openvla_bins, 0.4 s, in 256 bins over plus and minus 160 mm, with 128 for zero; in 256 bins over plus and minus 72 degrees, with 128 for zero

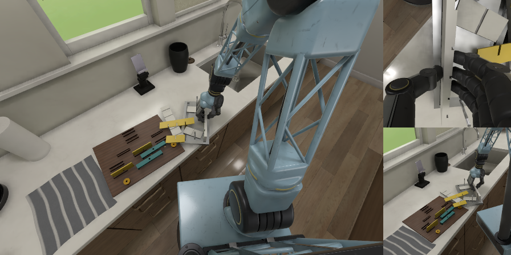R 79 -66 873, -14 54 83, -99 -13 -8, 8, tips 0 -17 175, 30 14 177, 0 14 177, -30 14 178. Camera 1678, 0 -56 -83

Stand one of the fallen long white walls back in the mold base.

128 132 135 128 128 128 0 128 128 128 128 128 128 128 128 128 128 128 128
